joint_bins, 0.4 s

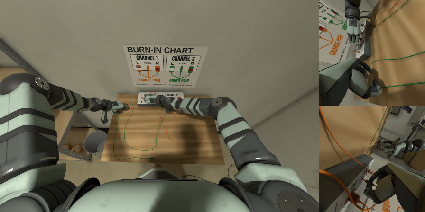R joints 75 8 48 60 -22 2 -152, 624 74 66, 84 23 -49, -25 97 2, 0, tips 15 29 90, 16 44 92, 6 37 56, -9 35 50. L joints 105 28 4 88 -25 -2 -83, 524 250 38, 12 8 -99, -55 84 0, 13, tips 14 -21 90, 14 -57 91, 6 -37 62, -8 -34 55. Torso joints 805. Base. Head 0 57. Camera 125 1 724, 54 0 -84, 0 -100 0

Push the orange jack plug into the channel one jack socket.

127 127 128 126 127 128 128 0 128 128 128 128 128 128 128 128 128 128 128 128 128 128 128 128 128 128 128 42 128 128 128 128 128 128 128 128 128 128 128 128 128 128 128 128 128 128
